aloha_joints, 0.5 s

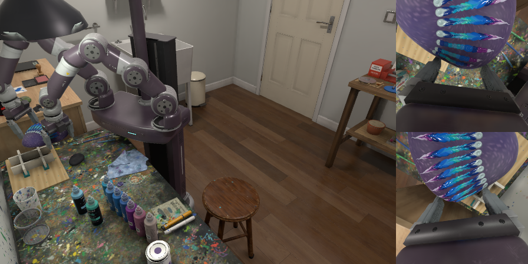R joints 42 32 -3 117 10 46 24, 323 -389 156, -7 22 -97, 96 28 0, 92. L joints -54 38 2 98 16 35 125, 303 -211 148, -6 -20 -98, -99 13 3, 94. Torso joints 650. Base. Camera 866 773 829, -73 -39 -56, -47 88 0
[-0.949, 0.671, 0.034, 1.705, 0.280, 0.620, 2.173, 1.00, 0.729, 0.552, -0.049, 2.047, 0.168, 0.797, 0.426, 0.98, 0.650, 0.000, 0.000, 0.000]

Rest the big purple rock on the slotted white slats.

[-0.905, 0.988, -0.037, 1.301, 0.282, 0.780, 1.973, 0.98, 0.785, 0.745, -0.045, 1.849, 0.218, 0.800, 0.531, 0.95, 0.651, 0.000, 0.000, 0.000]
